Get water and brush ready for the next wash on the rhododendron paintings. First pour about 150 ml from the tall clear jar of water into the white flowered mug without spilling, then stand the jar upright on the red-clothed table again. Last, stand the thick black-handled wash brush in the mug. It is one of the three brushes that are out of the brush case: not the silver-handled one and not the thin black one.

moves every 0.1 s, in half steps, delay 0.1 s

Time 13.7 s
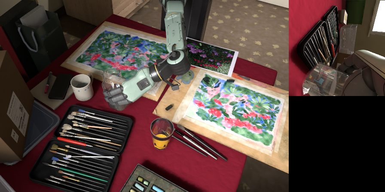C551 R479678401427551546446500416073t523510649i527602650m505601650r484601645e533625486

R550526529515494519500
R535526520510496512500
R520528513507498507500
R511528505
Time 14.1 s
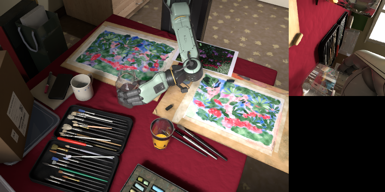C551 R487684406420538547450502414073t524510649i527602650m505601650r484601645e536625485

R504524502503500501500
R500512500
R500502500
hold
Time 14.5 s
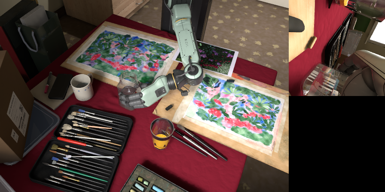C551 R487687406420537547450502414073t523510649i526602650m505601650r483601645e536624483

hold
R501502502t499524498i500485499m501492499r500497500
Rt501500500i500499500m500499500r501500500
R501502502t500499500i500501500m500501500r500501500
